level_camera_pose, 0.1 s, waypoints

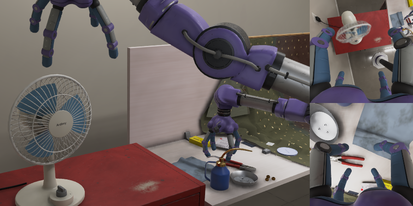R 316 711 1697, 0 100 0, -35 0 94, 108, tips 0 -63 179, 63 0 179, 0 64 179, -64 0 179. L -198 121 984, -9 92 39, 37 -33 87, 195, tips 0 110 179, 110 0 179, 0 -110 179, -110 0 179. Camera 786, 1 27 96, 100 -2 0
R579678674500600500465500594108t500500500i500500500m500500500r500500500 L451530496491592539537467587195t500500500i500500500m500500500r500500500

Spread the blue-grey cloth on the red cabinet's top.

R567675670500600500450500587108t500499500
